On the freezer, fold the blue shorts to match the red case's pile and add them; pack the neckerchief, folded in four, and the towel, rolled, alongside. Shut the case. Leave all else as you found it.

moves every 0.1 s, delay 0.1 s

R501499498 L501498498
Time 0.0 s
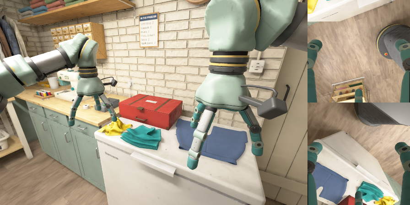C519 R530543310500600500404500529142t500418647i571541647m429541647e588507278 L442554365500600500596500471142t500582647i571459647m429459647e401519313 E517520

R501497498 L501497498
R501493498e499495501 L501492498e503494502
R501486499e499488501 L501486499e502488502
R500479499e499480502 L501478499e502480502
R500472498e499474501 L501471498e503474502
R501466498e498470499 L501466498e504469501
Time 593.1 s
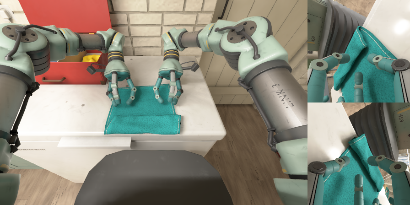C547 R511586333492555417418449474040t500472647i524514647m476514646e552532324 L468586331515555418416552519040t500528647i524486647m476486647e422534322 E500548

R500489500516502500500t500498500i502501500m498501500 L501488501516499501500t500502500i502499500
R500487498516502500500t500499500 L501487498517499501500
R500486497516501500500t500498500 L501486497517499501500t500502500m498499500
R500485497516501500500t500499500m499501500 L500486496516499502500t500501500
R500485496516501500500t500499500i501501500m499501500 L500486496516499502500t500501500i501499500
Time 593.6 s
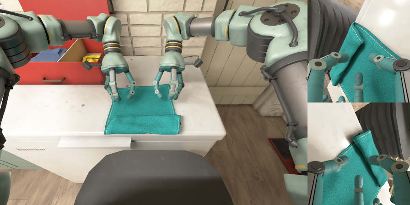C547 R511582335491573432418456464045t500470647i526515647m474515646e562525322 L468583333515573433415545529044t500530647i526485647m474485647e415527318 E500548

R500487496516501500500t500499500m499501500 L501487496516499502500t500501500
R501489496517501500500i501501500m499501500 L501488497516499501500i502499500
R501491496516501500500 L501491496516499501500t500501500
R500493495516501499500 L501493495516499501500i501500500
R500494493516501499500 L501494494516499502500
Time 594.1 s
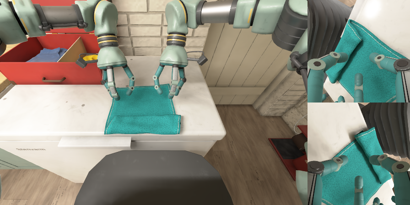C547 R511578334490586451417465456048t500468647i528516647m473516647e570516318 L468578332514586451414535537048t500532647i528484647m473484647e408521313 E500548

R500495492516500499500t500499500i501500500m499500500 L501494492516499502500t500501500m499499500
R501495490516500499500 L501495491516500502500
R500496489516500500500 L501496489516500502500
R500496487516501500500 L502496488516500502500
R500497486516501500500t500499500i501501500m499501500 L502496487516499502500t500501500i501499500m499500500e491488489
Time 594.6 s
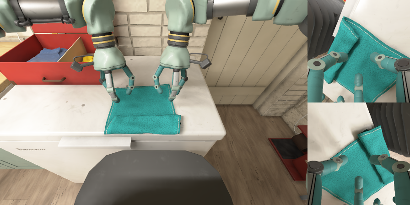C547 R511577332491595472417477450049t500467647i528516647m472516647e576510313 L468577330511595472413523543049t500533647i528484647m472484647e402517309 E500548

R500497485516501499500 L502496486516499502500
R501497484516501499500 L502497485516499502500
R500497484516500499500 L502498485515499502500
R500498484514500499500 L502498485514500502500
R500498486512500499500 L502498487512500502500
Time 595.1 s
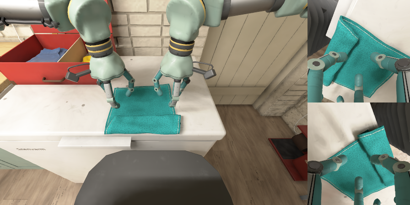C547 R511576327492600494416490447052t500466647i529517647m471517647e581504309 L468576326509600495412510546051t500534647i529483647m471484647e398512304 E500548

R500499489509500500500 L502498489509500501500
R500499493506500500500
hold
L500499498501500500500
hold
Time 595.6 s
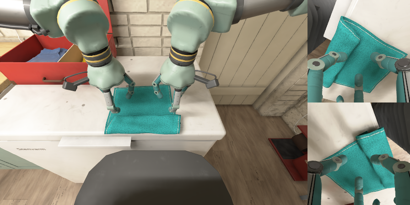C547 R511576324493599507416497446052t500466647i529517647m471517647e582501306 L469576323507600507412503547051t500534647i529483647m471484647e397510302 E500548

hold
hold
B496500500
B487500500
B478500500
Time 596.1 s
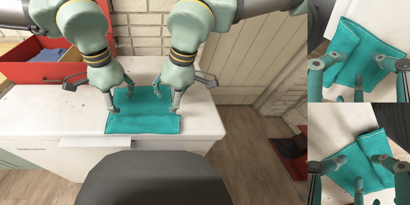C547 R511576324493600507416497446052t500466647i529517647m471517647e582501305 L469576322507599507412503547051t500534647i529483647m471484647e397510302 E500548

B478500500
hold
hold
R501503508
hold
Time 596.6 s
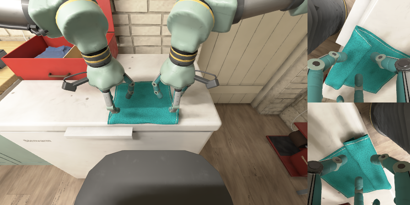C547 R511576325493599508416498446052t500466647i529517647m471517647e582501309 L469575324507599508412502547051t500534647i529483647m471484647e397510305 E500548

hold
hold
hold
hold
hold
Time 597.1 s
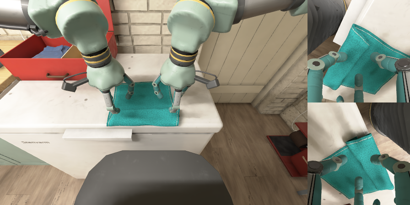C547 R511576324493599507416498446052t500466647i529517647m471517647e582501306 L469576322507599508412503547051t500534647i529483647m471484647e397510302 E500548

hold
hold
hold
hold
R500501496501500500500 L500501497501500500500
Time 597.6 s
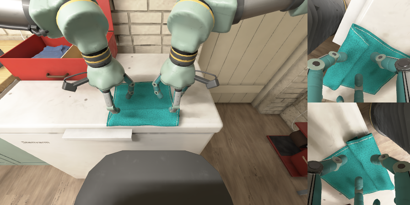C547 R511576324493600507416497446052t500466647i529517647m471517647e582501306 L469576323507599507412503547051t500534647i529483647m471484647e397510302 E500548

R501504494502501499500t500499500i501500500m499500500 L500504495502500501500i501500500m499499500
R501507490504501499500 L499507491504500501500
R501510488505501499500t500498500i501501500m499501500 L499510489505501502500t500501500
R501512486506501499500m499501500 L499512488506501502500
R500514487507501498500i501501500m499501500 L500515488507501502500
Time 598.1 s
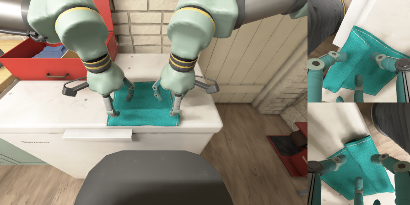C547 R511578322494599510415500447053t500465647i530517647m470517647e582500306 L469578321506599511412500547052t500534647i530483647m470483647e397510302 E500548

R500515489507501498500 L500516490507500502500
R500516491506501498500 L500517492506500502500
R500517494505501499500 L500517494505500501500
R501518495 L501518495
R501518496503500500500 L501517496502500500500
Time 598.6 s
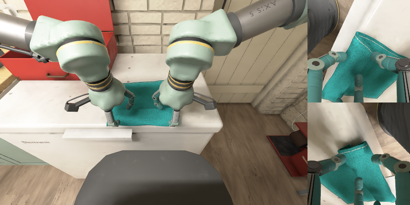C547 R511585318496598519415507448055t500464647i531518647m469518647e578500307 L468585318503598519412494547053t500535647i530483647m470483647e398511304 E500548

R500517497 L501516497502500500500
R500514498502500501500 L500514498
R500511498 L500511498502500500500
L500506499
hold
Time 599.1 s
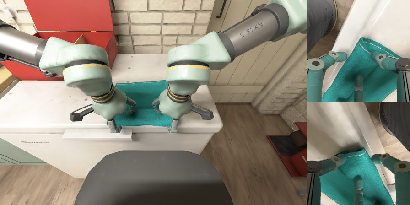C547 R511592317496597522414508449056t500464647i531518647m469518647e577504310 L468592317503597522412492547053t500535647i530483647m470483647e399515307 E500548

hold
hold
R500500499501500500500t500502500i499499500m501499500 Li499500500m501501500
R501500500502500500500t500507498i492495498m507496498 L500500500501500501500t500494499i492504498m508505498
Rt500515495i481489493m518489493 L500500500502500501500t500486496i481510493m518511493
R501499500502500500500t500523491i472484486m528484486 Lt500477491i472516486m528516486
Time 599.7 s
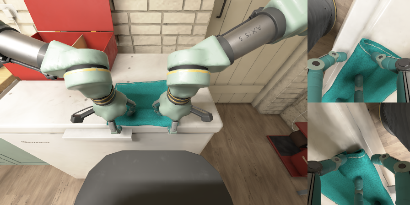C547 R511593317496597523414508449052t500466647i529517647m470517646e576504311 L468593317503597523412492547050t500534646i528484647m471484647e400516307 E500548

R500499500502500500500t500524490i472484484m529483484 L501499500502500500500t500475489i471517483m529517483
R500499499502500500500t500517494i482489490m519489490 L500499500502500500500t500483493i482511490m520511489
R500499499502500500500t500507499i491495497m510495497 L500499500503500500500t500491498i490506496m513507495
R501499499502500500500t500503501i494497500m506497500 Lt500492498i491505497m512506495
R501499500503500500500t500502500i496498500m505498500 L500499499503500500500m511506495
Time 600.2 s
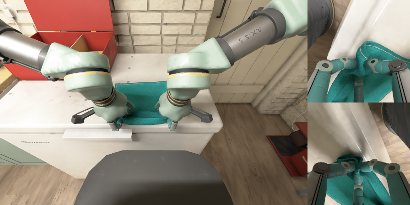C547 R511593318495597526414510449007t500487641i509505639m490505639e576504311 L468593317503597526412490547012t500516642i510494640m488493641e400515307 E500548

Rt500503499i496498500m504499500e496496498 Lt500491497
R501499500502500500500t500501500i499500501m502500501 L500499500502500500500i491505496m511506495
R501499500502501500500t500498501i504502503m497503503 L500499500502500500500t500489496i488507494m514508493
R500499500502501500500t500494503i507504504m494504504 L500499501502500500500t500484492i482511489m521512487
R500499500503500500500t500497503i505502503m497503503 L500499500502500500500t500482490i480512486m523513484
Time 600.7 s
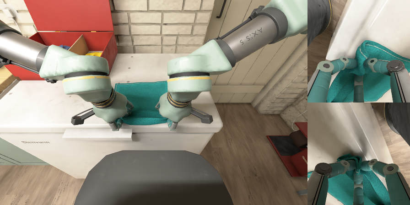C547 R511593318496596529414511450010t500486643i510506643m488506643e575502310 L468593318503596529412489546012t500516644i510494642m488493643e401515308 E500548

Rt500502500i498498499m503499499 L500499500502500500500t500480489i478513485m525514483
R500499500502500500500t500511496i487492493m513493493 L500499500503500500500i478513484m525514482
R500499500502500500500t500519490i476487484m523487484
R500499500502500500500t500521488i474485481m525485481 L501499500502500500500t500479488i477513483e503497500
R501499500502500500500i475486481 L501500500502500501500
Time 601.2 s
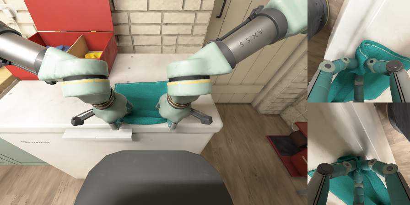C547 R511593319496595532414513450006t500489643i510506643m490505643e574502310 L468593318503595532412487546010t500515644i509495642m488494643e401515308 E500548

R501499500502500500500m524486481 L500499500502500501500
R501499500502500500500t500518489 L500499500502500500500
L500499500
Lm526514481
Ri475485481
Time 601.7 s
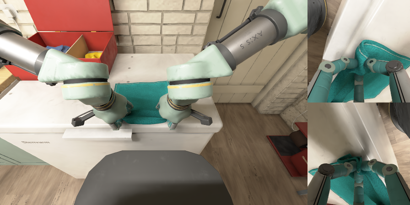C547 R511593319496594534414514450005t500490643i509506643m491505643e573502310 L468593319503594534412486546010t500515644i509495642m488494643e402514307 E500548

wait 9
Re501505502
Re505512506
Re508519509
R501498499499500500500e510520509 L500499499499500501500
R501497498496500500500 L500498498496500500500
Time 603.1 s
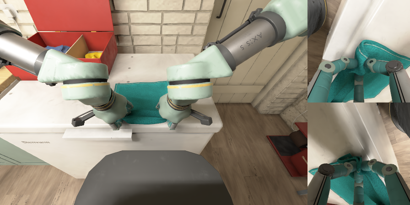C547 R511593319496594534414514450005t500490643i509506643m491505643e574504311 L468593319503594534412486546010t500515644i509495642m488494643e402514308 E500548

R500495497492500501500 L500496498492500500500
R500493497487499501500 L499494497488500499500
R500492497484499502500 L499492497484501499500
R500491498481499502500m524486481 L499492497481501499500
R500492499480499502500 L500492498479501498500
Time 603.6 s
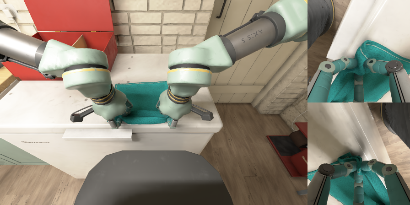C547 R511591318495597522414507449005t500490643i509506643m491505643e579509312 L468592318503597523412492547010t500515644i509494642m489493643e399515306 E500548

R500492500479499502500i475485480 L500493500479500498500
R500493501479499502500t500518489 L500494501479500498500
R499493501479500501500 L499494501479501498500
R499494502478500501500 L499494501479501498500
R499495502478499501500 L499495501479501498500i476514481
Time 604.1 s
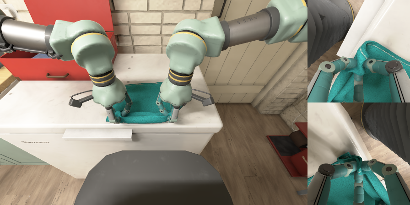C547 R511589317493599493415490448004t500491643i509506644m491505643e583514313 L468589317506600493412508547010t500514644i509494643m489493643e397518306 E500548

R499495502478499502500 L500496501479501498500m525515481
R500496502479499502500 L500497502478501498500
R500496502479499502500m524486481 L500497502478501498500
R500497503479499502500 L500498503479500498500
R499498504479499501500 L499498504479500498500
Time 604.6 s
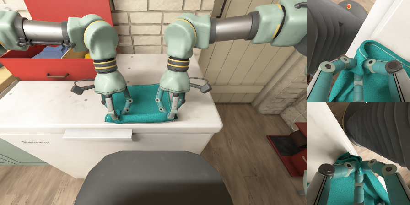C547 R511587318491592463416473453004t500491643i509506644m491505643e581520316 L468588317509593463414525543009t500514644i509494643m489493643e399523310 E500548

R499499505479499501500 L499498505479500498500m525516481
R500499507479499501500 L499499506479501498500
R500499507479499501500 L499500507479501498500
R500499508479500501500i474484479 L500500508479501498500i476515480
R500500508478500501500 L500500508479500498500
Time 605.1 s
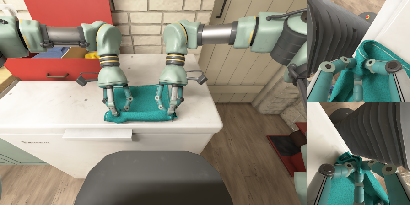C547 R510586320490577437417459463004t500491643i510506644m491506643e575527321 L467587319511577437415540534009t500513643i510493644m489492643e405528314 E500548

R500500509479499501500 L500500509479500498500
R500501511479499501500t500518489 L499501510479501498500
R499502512480499501500 L499502511479501499500
R500503513481499500500 L500503511480501499500
R499503510482498500500e454516505 L500503510483501499500
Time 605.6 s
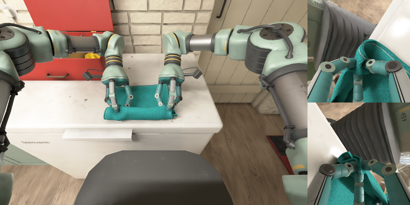C547 R510586324490554416418448476004t500492643i509507645m491506643e564536324 L467587323512554417416550521009t500513643i510493644m490492643e415534320 E500548

R499503506485498500500e447503502 L500502508487501499500
R498501504490500501500m525485480e448493499 L501501506491501499500
R499498502e463490497 L501500502494500500500
R500498500
L501499497499500500500
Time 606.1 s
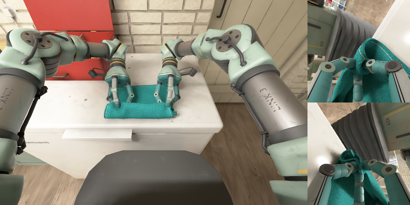C547 R510587328491537407418445486004t500492643i509507645m491506643e546536325 L467588327512538408417554512009t500512643i510493644m490492643e427538323 E500548

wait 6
R501499495
hold
hold
hold
R501500496501500500500e504505501 L501500497501500500500
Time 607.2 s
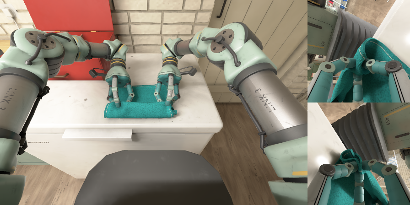C547 R510587328491537407418444486004t500492643i509507645m491506643e544535325 L467587327512537408417554511009t500512643i510493644m490492643e428538324 E500548

R501501497503500500500e506505502 L501501498502500500500
R501502498504500500500e507504501 L501502500504500500500
R501502500505500500500e507504500 L500503501505500500500
R501502501506501500500e507503501 L500502502506500500500
R500503502506501500500 L500502502506499500500
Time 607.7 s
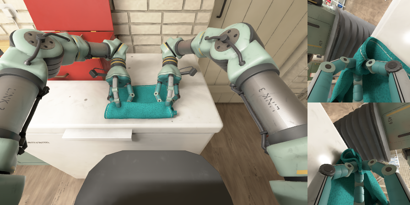C547 R510587329491540409418445484004t500492643i509507645m491506643e547536325 L467589328512540409417554513009t500512643i510493644m490492643e427538324 E500548

R500503502 L500502503
R501503503503500500500e499511502 L500503503503500500500
R501504503e498513501 L501503503
R501504502e497514502 L501502502
R501503501501500500500e498510500 L501501502501500500500
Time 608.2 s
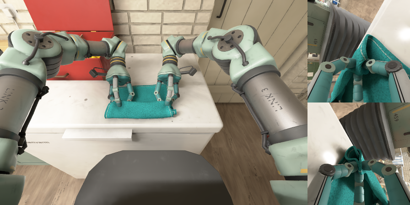C547 R510589331491545411418446481004t500492643i509507645m491506643e548538325 L467590330512545412417553516009t500513643i510493644m490492643e427539324 E500548

R500502499e498510501
Re498507501 L500499499501500500500
R501500497 L500499498
hold
hold
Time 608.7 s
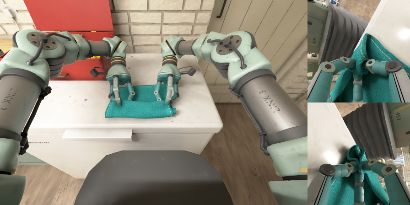C547 R510590333491546412418446481004t500492643i509507645m491506643e548540326 L467591331512546412417553516009t500513643i510493644m490492643e429539324 E500548

hold
hold
hold
L501499495
hold
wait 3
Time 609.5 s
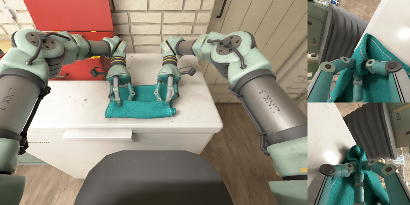C547 R510591333491546412418446481004t500492643i509507645m491506643e548540326 L467591331512546412417553517009t500513643i510493644m490492643e428539324 E500548

R501498495t500515490i476485480m523486482 Lt500483491i478514482m523515483
Rt500505497i487491491m511493493 L500498497t500493497i488508492m512509493
R501497496t500491502i503501499m496502501 L500497497t500505502i503499500m497501501
R500497496t500486504i510505502m489506503 Lt500510503i510496502m491497503
R500497496t500486504i511506502m488507504 L501497497t500510503i510495502m490496503
R500497496i510506502m489506503 L501497496t500508502i509495502m490496502
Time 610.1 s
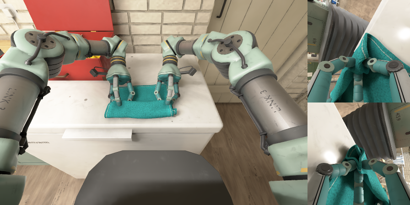C547 R510590333491546412418446481013t500485644i513507645m488507644e548540326 L467590331512546412417553517017t500518645i514492645m487491645e428538324 E500548

Rt500497501i504502501m496503501 Lt500503501i504498501m496498501
R501498496m499500500 Lt500499500i501500500m499500500
Ri499499500 Li499501500
Rm501499500 Lt500497499i496502499m504502499
Rm501500500 Lt500494498i492504497m508504497
